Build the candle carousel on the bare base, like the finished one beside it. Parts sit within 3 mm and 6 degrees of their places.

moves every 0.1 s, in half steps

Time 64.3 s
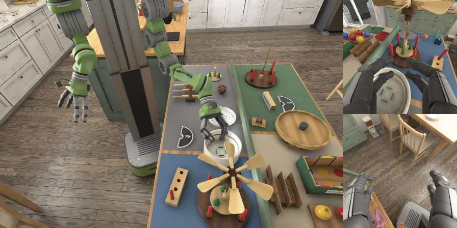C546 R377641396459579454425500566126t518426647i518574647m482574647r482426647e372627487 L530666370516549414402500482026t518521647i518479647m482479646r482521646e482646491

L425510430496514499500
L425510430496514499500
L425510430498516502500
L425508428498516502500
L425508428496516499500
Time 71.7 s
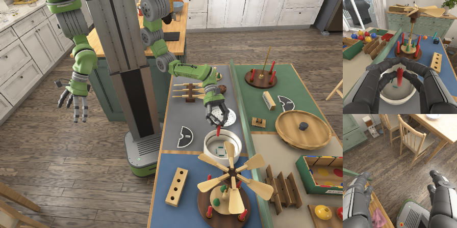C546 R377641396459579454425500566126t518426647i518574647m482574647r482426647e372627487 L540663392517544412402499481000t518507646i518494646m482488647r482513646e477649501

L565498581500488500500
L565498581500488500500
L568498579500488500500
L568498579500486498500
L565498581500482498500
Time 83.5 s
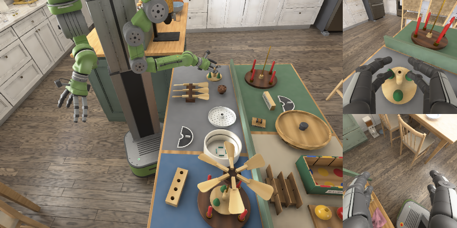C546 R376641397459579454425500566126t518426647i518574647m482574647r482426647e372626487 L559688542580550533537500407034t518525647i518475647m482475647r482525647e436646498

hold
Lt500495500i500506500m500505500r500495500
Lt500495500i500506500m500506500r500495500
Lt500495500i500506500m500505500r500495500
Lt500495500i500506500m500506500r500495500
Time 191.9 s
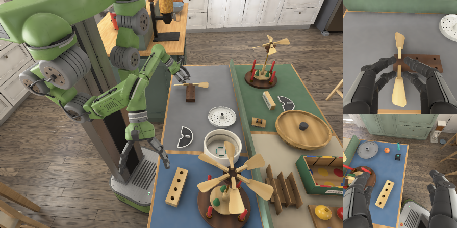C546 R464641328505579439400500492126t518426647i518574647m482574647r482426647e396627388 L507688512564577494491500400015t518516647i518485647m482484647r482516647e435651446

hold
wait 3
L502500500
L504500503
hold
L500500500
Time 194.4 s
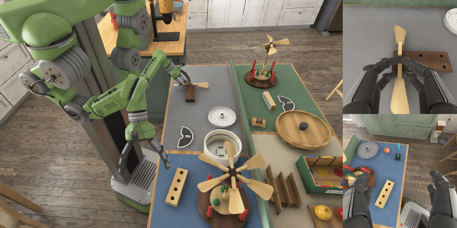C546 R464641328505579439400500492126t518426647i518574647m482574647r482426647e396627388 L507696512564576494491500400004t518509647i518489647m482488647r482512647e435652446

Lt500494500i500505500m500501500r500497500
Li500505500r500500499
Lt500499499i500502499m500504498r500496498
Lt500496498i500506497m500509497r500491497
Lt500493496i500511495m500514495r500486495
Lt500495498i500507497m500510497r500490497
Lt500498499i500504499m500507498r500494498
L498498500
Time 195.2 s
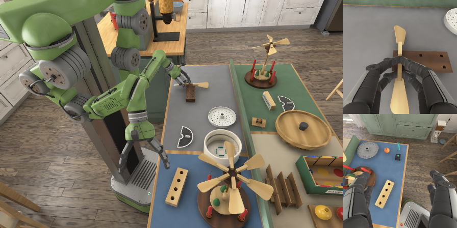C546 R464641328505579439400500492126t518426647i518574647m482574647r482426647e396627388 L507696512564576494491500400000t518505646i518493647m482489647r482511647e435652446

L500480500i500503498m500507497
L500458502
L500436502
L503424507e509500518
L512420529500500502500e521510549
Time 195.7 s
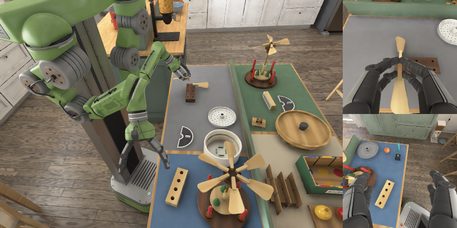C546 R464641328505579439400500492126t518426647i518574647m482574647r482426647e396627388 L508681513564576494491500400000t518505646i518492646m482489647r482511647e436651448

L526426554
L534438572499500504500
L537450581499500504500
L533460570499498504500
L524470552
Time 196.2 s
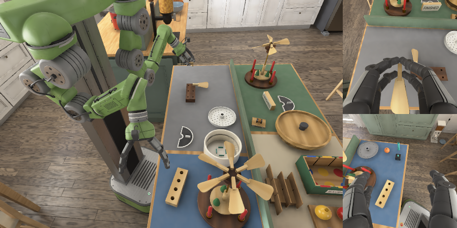C546 R465641329505579438400500492126t518426647i518574647m482574647r482426647e396627388 L516667532561579494492499400000t518505646i518492646m482489647r482511647e447652472

L512482529502500500500
L505490513502500500500
L501494506
L500496502
hold
hold
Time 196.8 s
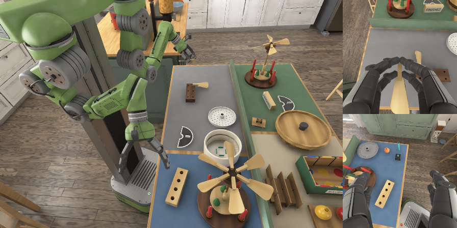C546 R464641328505579439400500492126t518426647i518574647m482574647r482426647e396627388 L518665535561579495492499400000t518505646i518492646m482489647r482511647e449651477

hold
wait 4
L498498500
B499501498
B498502495
L498500500 B497503493
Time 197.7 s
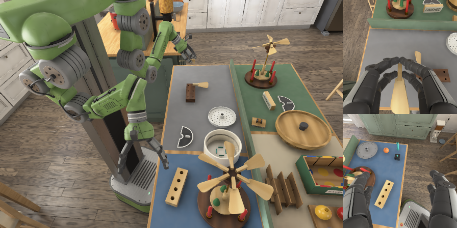C546 R463641328505579439400500493126t518426647i518574647m482574647r482426647e396627388 L519665535561579494491500400000t518505646i518492646m482489647r482511647e449651478

B497504491
B496505489
B495506487
B494507486
B494507485
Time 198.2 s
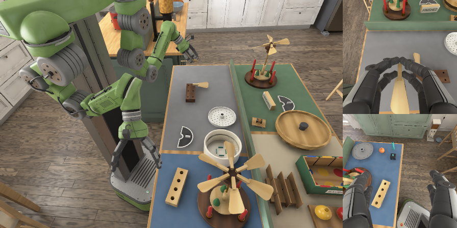C546 R457641330502579438400500497126t518426647i518574647m482574647r482426647e393627392 L522665534561579491487500401000t518505646i518492646m482489647r482511647e450651479

B493507484
B493507484
B493508483
B494508483
B494507484
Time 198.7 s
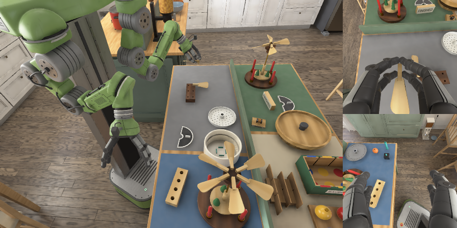C546 R448641333498579438400500504126t518426647i518574647m482574647r482426647e388627399 L526665532560579487480499402000t518505646i518492646m482489647r482511647e451651482

B494507485
B494507486
B495506487
B495505489
B496504490
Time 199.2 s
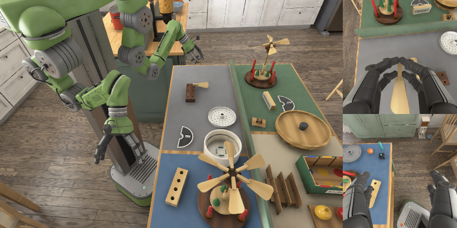C546 R442641335495579438400500509126t518426647i518574647m482574647r482426647e385627404 L530665530560579484475499403000t518505646i518492646m482489647r482511647e452651484

B497503492
B498502495
B499502497
hold
B499501498
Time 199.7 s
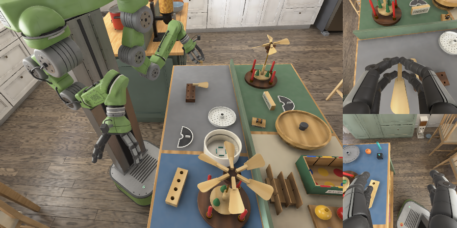C546 R440641336494579439401500510126t518426647i518574647m482574647r482426647e384627406 L531665529559579484474499403000t518505646i518492646m482489647r482511647e453651485

B498501496
B497503494
B497504492
B496505490
B495505488
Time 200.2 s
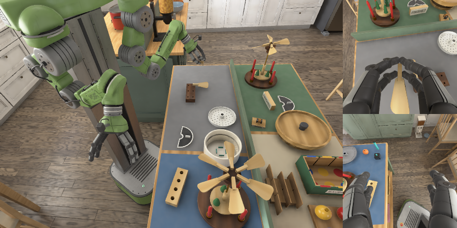C546 R436641337492579439401500513126t518426647i518574647m482574647r482426647e383627409 L533665528559579482471500404000t518505646i518492646m482489647r482511647e453651486

B494506486
B494507485
B494508484
B494508484
B493507483
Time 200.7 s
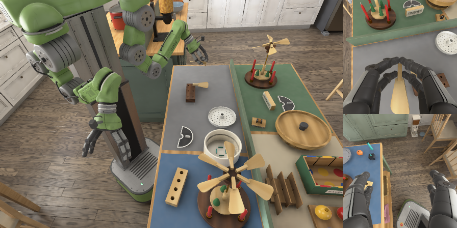C546 R429641341488579439402500519126t518426647i518574647m482574647r482426647e380627416 L537665526558579478465499406000t518505646i518492646m482489647r482511647e455651488

B493507483
B493507484
B494507485
B494507485
B495507486
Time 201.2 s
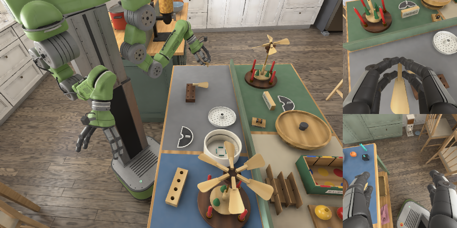C546 R421641345485579440403500525126t518426647i518574647m482574647r482426647e377627423 L540665523556579475460500408000t518505646i518492646m482489647r482511647e456651490

B495506488
B496504490
B497503492
B498503494
B498502496
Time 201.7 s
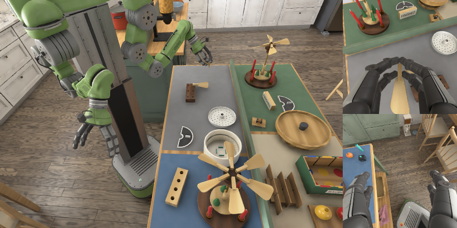C546 R418641347483579441404500528126t518426647i518574647m482574647r482426647e376627427 L542665521555579473457499410000t518505646i518492646m482489647r482511647e457651492

hold
B499501499
B499502497
B498502494
B497503492
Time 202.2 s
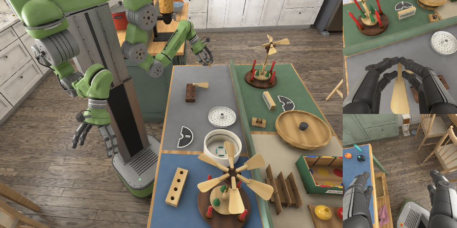C546 R416641348482579441404500530126t518426647i518574647m482574647r482426647e375627428 L543665520555579472455500410000t518505646i518492646m482489647r482511647e458651492

B496504491
B495505489
B495506487
B494507485
B494507485
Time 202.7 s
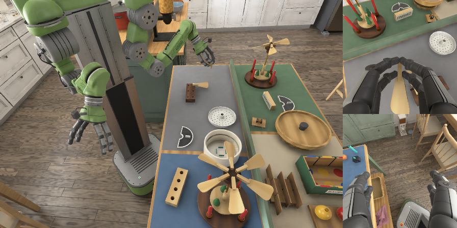C546 R411641352479579442406500534126t518426647i518574647m482574647r482426647e374627434 L546665518554579470451500413000t518505646i518492646m482489647r482511647e459651493

B494508484
B494508483
B493508483
B493507484
B493507484
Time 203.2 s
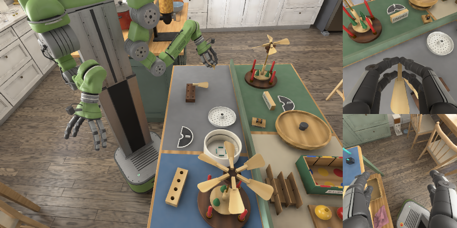C546 R404641357476579443408500540126t518426647i518574647m482574647r482426647e372627441 L549665514551579466446499416000t518505646i518492646m482489647r482511647e461651496

B494507485
B494507486
B495506487
B496505489
B497504491
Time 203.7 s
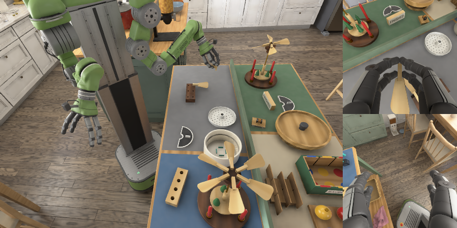C546 R399641362473579445410500544126t518426647i518574647m482574647r482426647e371627447 L552665512550579464442499419000t518505646i518492646m482489647r482511647e463651497

B497503493
B498502495
hold
B499500499
B499501498
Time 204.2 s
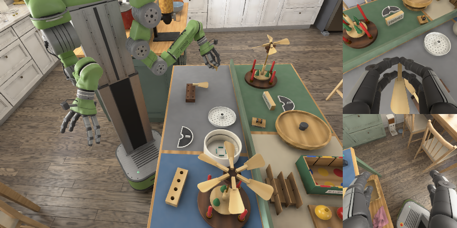C546 R397641363472579445411500546126t518426647i518574647m482574647r482426647e371627449 L552665511549579463441499420000t518505646i518492646m482489647r482511647e463651498

B498502495
B497503493
B496504491
B496505489
B495506488
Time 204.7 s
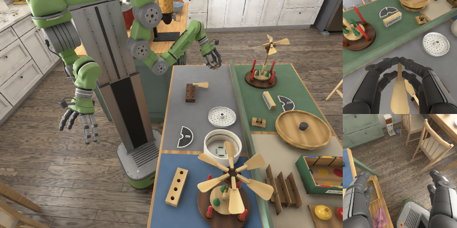C546 R394641366470579446413500549126t518426647i518574647m482574647r482426647e370627453 L554665509548579462438499422000t518505646i518492646m482489647r482511647e464651498

B495507487
B494507485
B494507483
B493507483
B493508483
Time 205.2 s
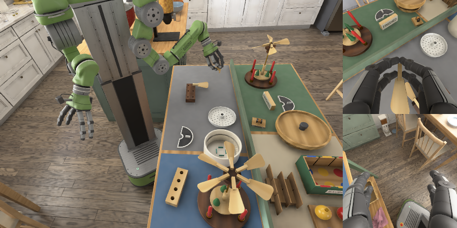C546 R389641372467579448416500554126t518426647i518574647m482574647r482426647e370627460 L556665505546579459433500425000t518505646i518492646m482489647r482511647e466651500

B493508484
B494508484
B494507485
B494506485
B494506487
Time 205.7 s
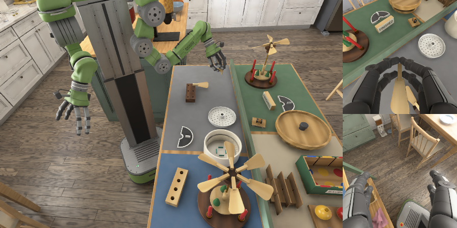C546 R384641379464579450419500559126t518426647i518574647m482574647r482426647e370627467 L559665501543579456429499429000t518505646i518492646m482489647r482511647e469651501

B495505488
B496504490
B497504492
B498503495
B499501497
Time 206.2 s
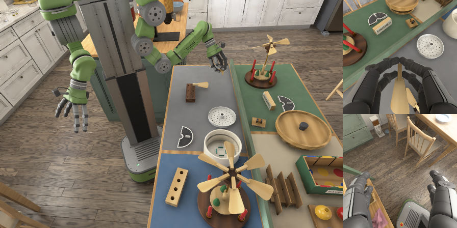C546 R381641382463579451421500561126t518426647i518574647m482574647r482426647e370627472 L560665499542579455427499432000t518505646i518492646m482489647r482511647e470651502

hold
hold
hold
hold
hold
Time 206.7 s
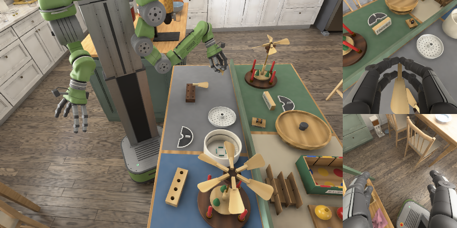C546 R381641382463579451421500561126t518426647i518574647m482574647r482426647e370627472 L560665499542579455427500432000t518505646i518492646m482489647r482511647e470651502

L515484507
L532468515502498502500
L549452522
L560440528504498503500
L565434532504496503500
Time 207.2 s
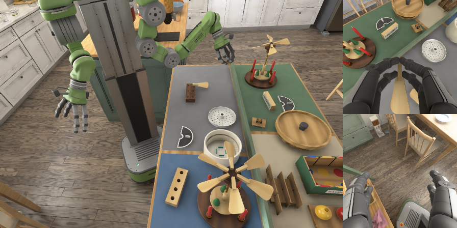C546 R381641382463579451421500561126t518426647i518574647m482574647r482426647e370627472 L572653504541581457428499431000t518505646i518492646m482489647r482511647e483645507

L567434532505496503500
L569434534507498506500
L568434536509498508500
L567436540512500511500
L567438542514500511500
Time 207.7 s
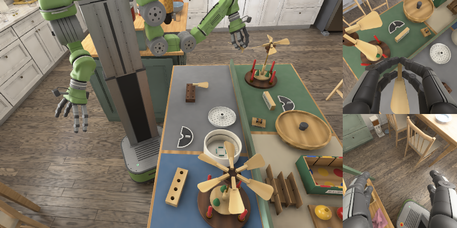C546 R381641382463579451421500561126t518426647i518574647m482574647r482426647e370627472 L591636515533587464429498430000t518505646i518492646m482489647r482511647e507626515

L571444543514500511500
L575452542513500509500
Re500502500 L582462539e571424523
L587474534500500498500
L591486533495498493500
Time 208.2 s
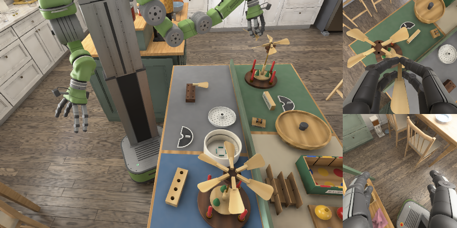C546 R381641382463579451421500561126t518426647i518574647m482574647r482426647e370627472 L613626526528591468428497431000t518505646i518492646m482489647r482511647e528604522

L590498529492498488500
L583508525493498486500
L567518520494498489500
L538532512496498491500
L511540504
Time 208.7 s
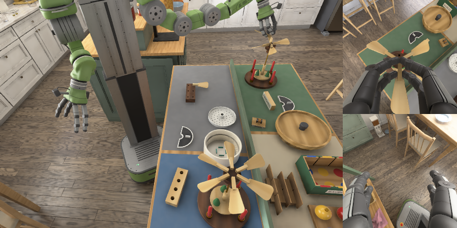C546 R381641382462579451421500561126t518426647i518574647m482574647r482426647e370627472 L631631531534586462429498430000t518505646i518492646m482489647r482511647e540596528

L498532502
L496516499
L496508499
L498504500
L498502502
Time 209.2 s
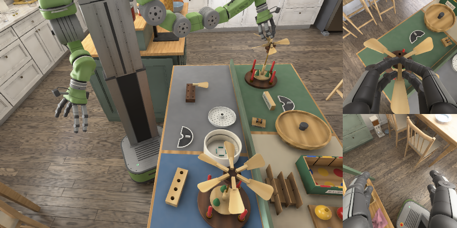C546 R381641382462579451421500561126t518426647i518574647m482574647r482426647e370627472 L631635531535586463429499430000t518505646i518492646m482489647r482511647e539600528

hold
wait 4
L496496499
hold
L496498499
hold
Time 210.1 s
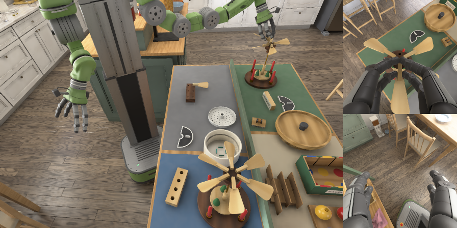C546 R381641382462579451421500561126t518426647i518574647m482574647r482426647e370627472 L631635531535586463429499430000t518505646i518492646m482489647r482511647e539601528

hold
L496500499
L496502499
L498504500
L498506502
L496508501
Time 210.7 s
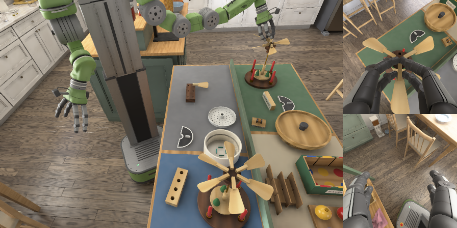C546 R381641382462579451421500561126t518426647i518574647m482574647r482426647e370627472 L631636531535586463429499430000t518505646i518492646m482489647r482511647e538601528

L496506499
L498502500
L498500500
L496500501
hold
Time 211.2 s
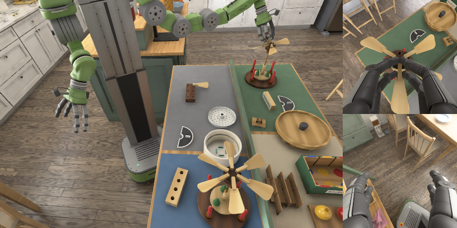C546 R381641382462579451421500561126t518426647i518574647m482574647r482426647e370627472 L631638531535586463429499430000t518505646i518492646m482489647r482511647e538602528

hold
hold
L496504499
L496510499
L496512501
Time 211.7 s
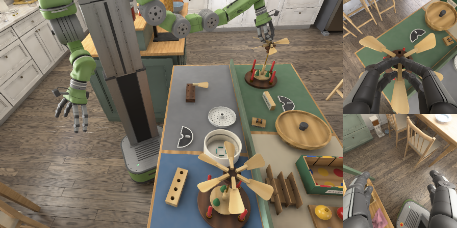C546 R381641382462579451421500561126t518426647i518574647m482574647r482426647e370627472 L630639531535586463429499430000t518505646i518492646m482489647r482511647e538603528

L498512502e500512500
L498508500e502508500
Le500502500
hold
hold
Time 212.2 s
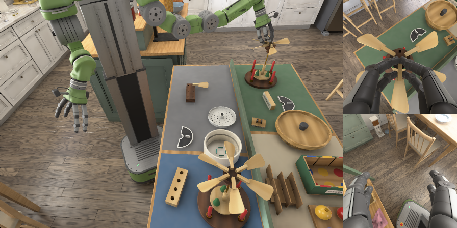C546 R381641382462579451421500561126t518426647i518574647m482574647r482426647e371628471 L631641531535586463429499430000t518505646i518492646m482489647r482511647e538605528

hold
Lm500506498
Lt500502499i500500499m500502498r500497498
Lt500508500i500494500m500498499r500502499
Lt500510501i500492501m500496500r500504500
Lm500496500r500505500
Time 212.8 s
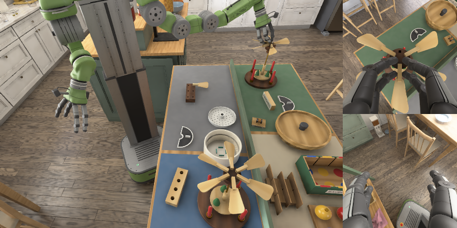C546 R381641382462579451421500561126t518426647i518574647m482574647r482426647e370628472 L631641531535586463429499430011t518514647i518487646m482486647r482514647e538605528

Lt500503500
Lr500501500
hold
L496490499
L496470499
L490454498500498500500
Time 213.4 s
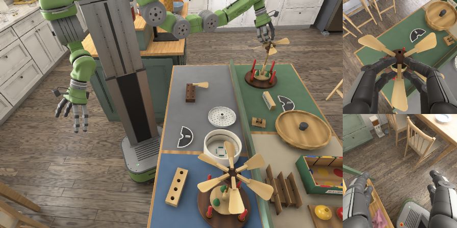C546 R381641382462579451421500561126t518426647i518574647m482574647r482426647e370628472 L631638531535586463429499430015t518515646i518485647m482484647r482516647e538603528

L473454494497494495500
L449466488494488491500e457554491
Re498494502 L423484478490480488500e432592484
L406500473489476485500
L397512473488476487500
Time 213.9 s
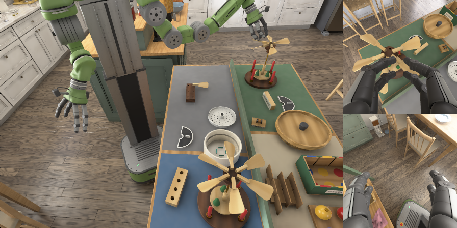C546 R381641382462579451421500561126t518426647i518574647m482574647r482426647e370627472 L616631526549580464440501420015t518515646i518485647m482484647r482515647e523620524

L397520473489478492500
L402530472493482496500
L407542475496484501500
L413552478501486504500e415552464
Re500502498 L415556478502488509500e421548466
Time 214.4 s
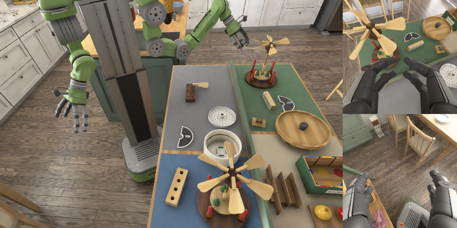C546 R381641382462579451421500561126t518426647i518574647m482574647r482426647e370627472 L590640519558576471456500410015t518515646i518485647m482484647r482515647e497639514

L415558478502490511500
L414558480504490509500
L414560480504490509500
L414558482502490509500
L413558484502488509500
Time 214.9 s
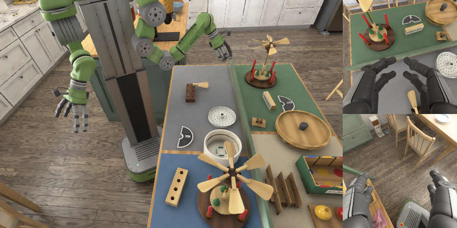C546 R381641382462579451421500561126t518426647i518574647m482574647r482426647e370627472 L567656514555581479465500406015t518515646i518485647m482484647r482515647e473648503

L413556486503486507500
L413556488501484504500
Re500498500 L412556492500484502500e392508458
L411554494500484502500e393502454
Re500498500 L413554495500484500500e394486450
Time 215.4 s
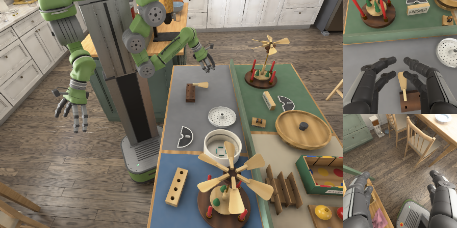C546 R381641382462579451421500561126t518426647i518574647m482574647r482426647e370628471 L543672511555583488480500402015t518515646i518485647m482484647r482515647e443650491

L417556495500484500500
L427554497500484500500
L451552498502490500500
L478542500502496500500
L492528500500498502500
